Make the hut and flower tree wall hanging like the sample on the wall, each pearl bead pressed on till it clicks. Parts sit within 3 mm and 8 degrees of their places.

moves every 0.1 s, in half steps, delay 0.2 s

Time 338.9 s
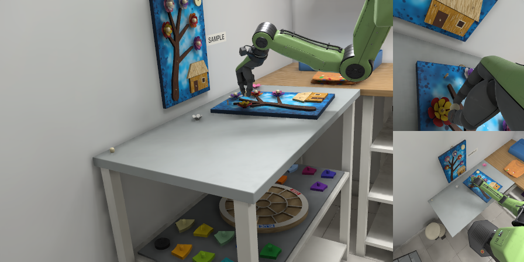C519 R536582569500600500458500591003t515532624i516557625m506543571r490540563e614557527

R492514499500496500500
R486524497501490498500
R488522498
R494514498500496500500
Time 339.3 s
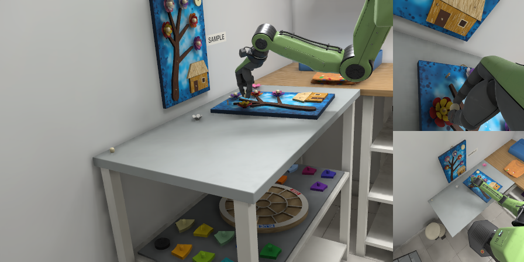C519 R535583569500600500457500590003t515532624i516557625m506543571r490540563e614557526

hold
hold
hold
R500502500
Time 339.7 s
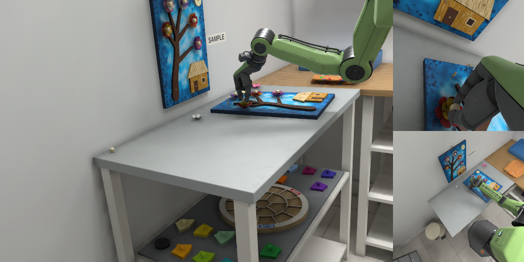C519 R534587569500600499454501589003t515532624i516557625m506543571r490540563e614558525

R500506500e500506500
R500506500e500508500
hold
hold
R500500500
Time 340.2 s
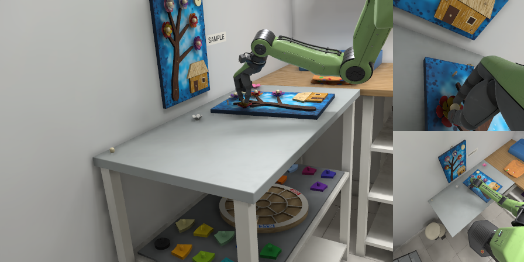C519 R534588569500600499454501589003t515532624i516557625m506543571r490540563e614559525

hold
hold
Rt500502500i500499500m500500499
Rt500501500m500500499
Rt500499500i500501500m500500501
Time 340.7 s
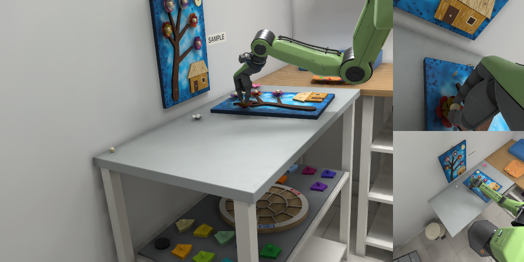C519 R534588569500600500454500589003t515532624i516557625m506543571r490540563e614559525

Rt500498500i500502500m500500501
hold
Ri500501500
Rt500496500i499504500
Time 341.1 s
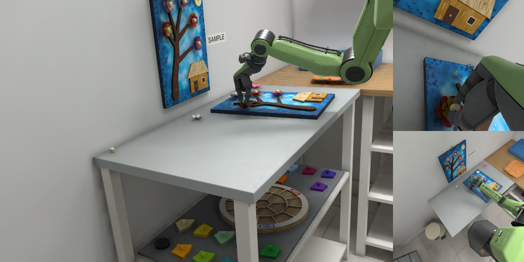C519 R534588569500600500454501589005t515531624i516558625m506544572r490540563e614559525

R500496500t500495500i499505500
R501490498t500495500
R501480498500502500500t500498500i499505500r500500501
R500466500500506500500t500502500i500503500m500500501r500500502
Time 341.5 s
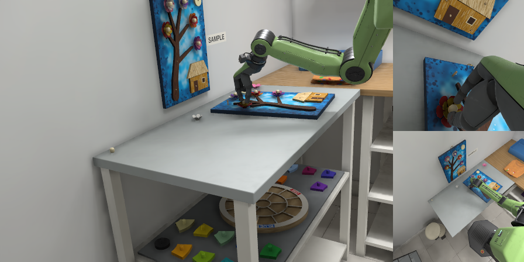C519 R534587569500600500454501589009t515528624i516561625m506544572r490540563e614559525

R498444499500508500500m500500502
R498438499500508500500r500500502
R500460500500506500500
Rm500500501
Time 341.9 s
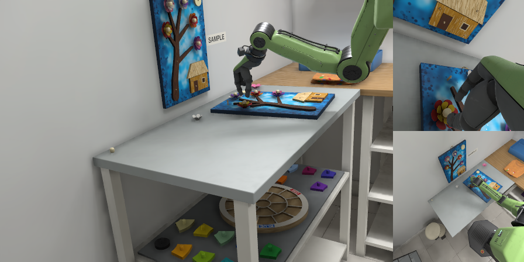C519 R534580569500600500457500590012t515527624i515565625m506544573r490540565e612558527

hold
R500500500
B500500501
B500500505
B500500513
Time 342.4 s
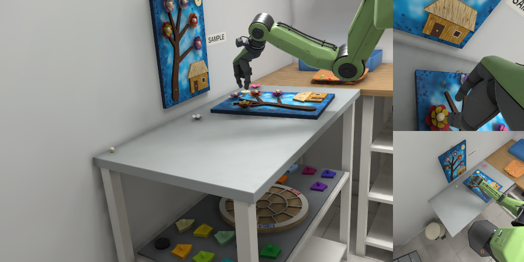C519 R534575569500600500459500591011t515528624i515565625m506544574r490540566e610557528

B500500522
R499500497 B500500530
B500500538
R498500499 B500500545
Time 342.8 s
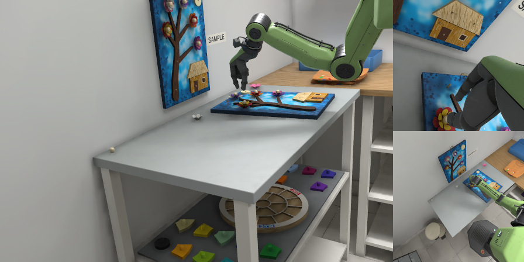C519 R530575566500600499456500590011t515528624i515565625m506544574r490540566e607557528

R498500499 B500500552
B500500558
B500500563
B500500568
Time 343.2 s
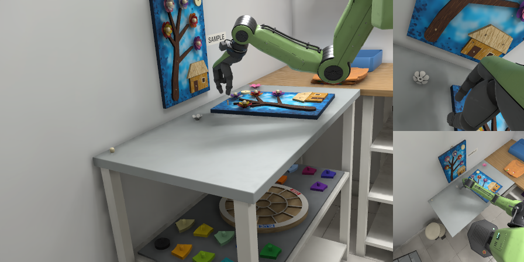C519 R516575555500600499447501585011t515528624i515565625m506544574r490540566e595557525

R498500499 B500500574
B500500578
B500500581
B500500582
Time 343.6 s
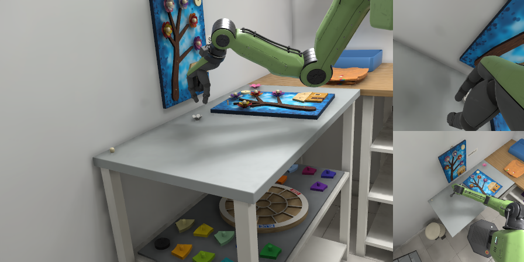C519 R493575529500600499429501571011t515528624i515565625m506544574r490540566e579557518

B500500584
B500500585
R500498497500498500500 B500500585
B500500584
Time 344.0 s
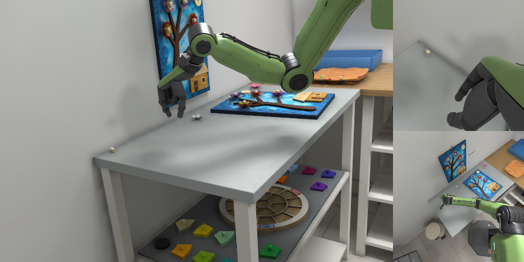C519 R477575500500600499416501554011t515528624i515565625m506544574r490540566e561557505

R502500499500500500500 B500500582
B500500579
R500500500 B500500576
B500500572
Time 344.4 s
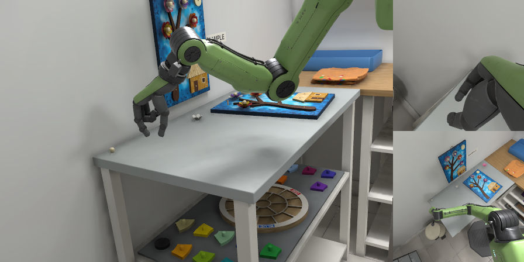C519 R467575462501600500405501531011t515528624i515565625m506544574r490540566e546557488

B500500566
B500500561
B500500556
R500500502 B500500549
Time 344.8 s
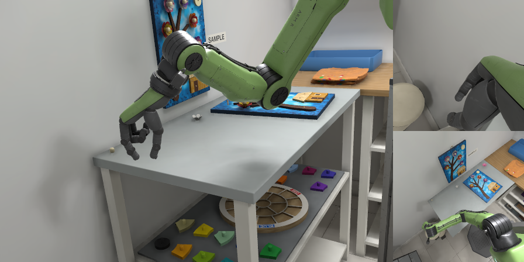C519 R466575424501600500400501507011t515528624i515565625m506544574r490540566e537557471

B500500541
B500500533
B500500525
B500500517
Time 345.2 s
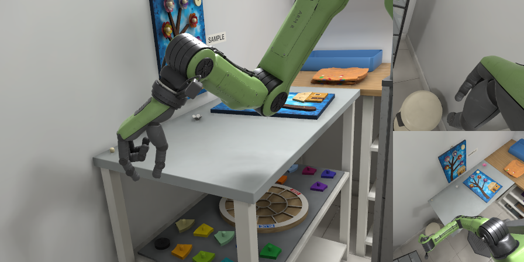C519 R470575401501600500400501492011t515528624i515565625m506544574r490540566e534557458

R500500502 B500500509
B497500503
B486500500
B471500499
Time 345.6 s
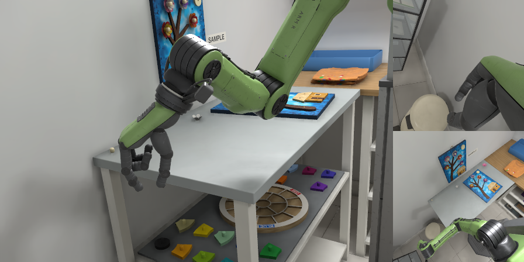C519 R472575392501600500401501487011t515528624i515565625m506544574r490540566e533557453

B457500499
B448500499
B441500499
B439500499
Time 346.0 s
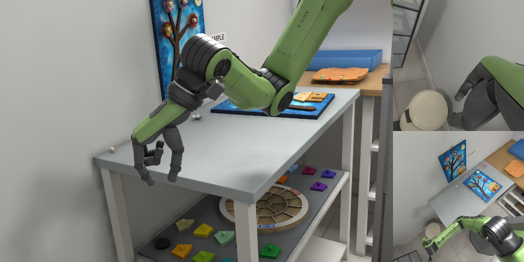C519 R478576400501600500401501487011t515528624i515565625m506544574r490540566e539557462

B442500499
B449500499
R500500498500500500500 B460500499
B473500499
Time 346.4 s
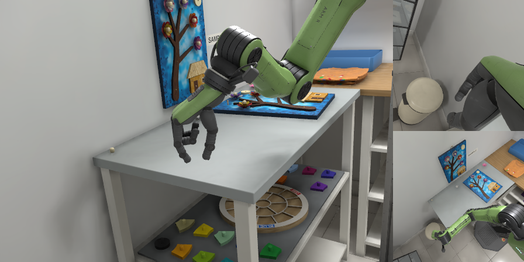C519 R494575421500600500401500487011t515528624i515565625m506544574r490540566e555557481

R496504496 B488500500
B498500496
B501500488
B501500478
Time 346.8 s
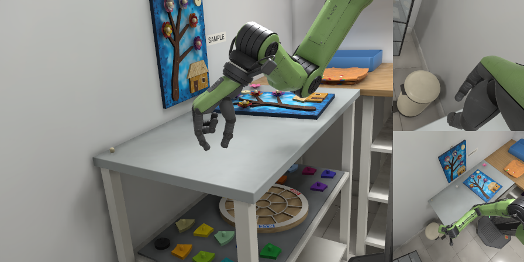C519 R502575431500600500401500487011t515528624i515565625m506544574r490540566e563557492

R502498504 B500500468
R502498504 B500500459
R500500502500502500500 B500500451
B500500443
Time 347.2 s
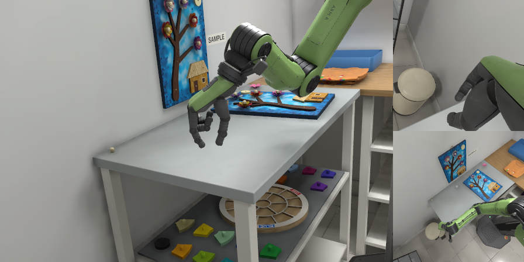C519 R500575437500600500400501492011t515528624i515565625m506544574r490540566e564557496

B500500436
B500500431
B500500426
R500500500 B500500422
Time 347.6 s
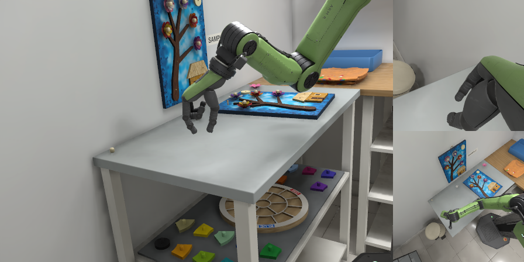C519 R495575465501600500401501510011t515528624i515565625m506544574r490540566e568557511

B500500419
R501500502 B500500418
B500500417
B500500417
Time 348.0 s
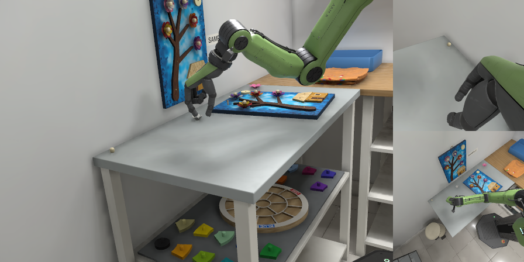C519 R497575501501600500405501533011t515528624i515565625m506544574r490540566e578557529

B500500419
B500500423
B500500426
B500500431
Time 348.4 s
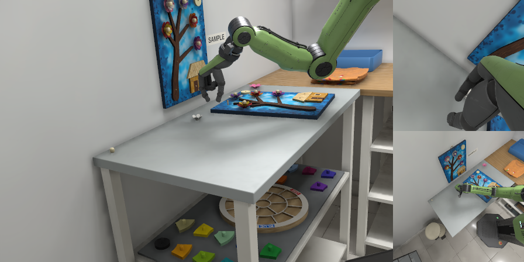C519 R506575533500600500415501552011t515528624i515565625m506544574r490540566e593557545

B500500437
B500500445
R498498499 B500500453
B500500460
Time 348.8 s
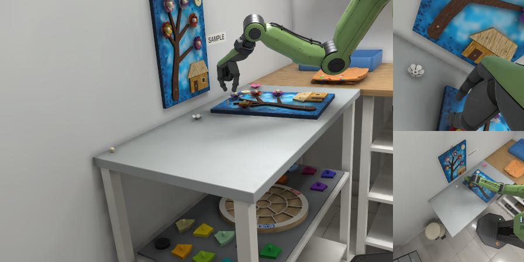C519 R521575563500600500428501569011t515528624i515565625m506544574r490540566e608557556

B500500469
B500500478
R499500497 B500500488
hold
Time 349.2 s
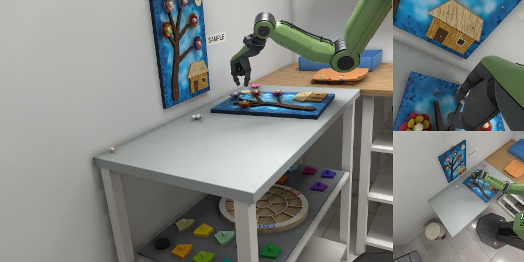C519 R534575580500600499438501578011t515528624i515565625m506544574r490540566e618557560

hold
hold
hold
hold
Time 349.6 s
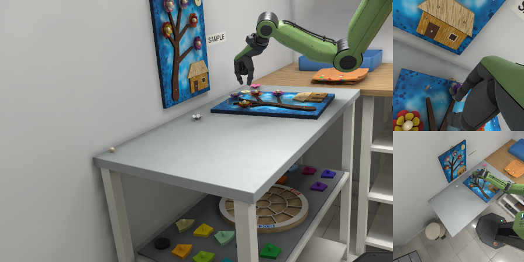C519 R537575583500600499440501580011t515528624i515565625m506544574r490540566e620557561

R496506540501514498500t500492500i500508500
R492512580500526496500t500483500i500517500
R495514601500532496500t500481500i500519500
R501514603501534498500
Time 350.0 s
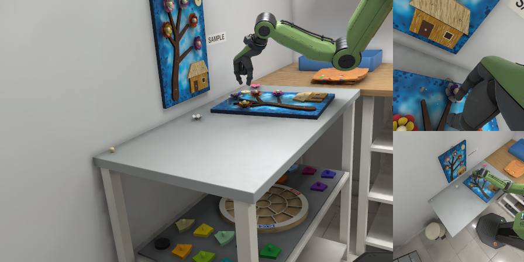C519 R537576586501600499443501582013t515527624i515567625m506544574r490540566e619556562

R508512602501534498500
R517510601501534498500
R522510599503534499500
R528510598502534501500
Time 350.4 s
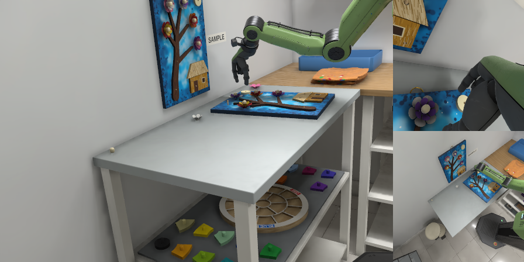C519 R537579610504600499467502595041t515508624i515585625m506544574r490540566e615549570

R534508595502534501500
R541508592502534501500
R545510590502534501500
R551510587502534501500
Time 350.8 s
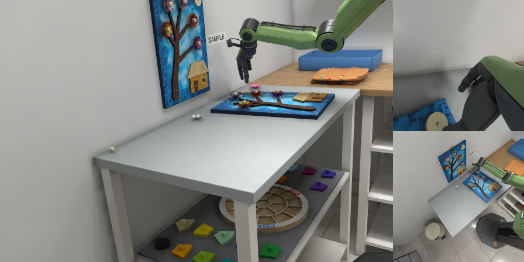C519 R543582630503600499492502600041t515508624i515585625m506544574r490540566e612542577

R558510584503534502500
R563510580503534502500
R568512576503534502500
R565512565502532504500
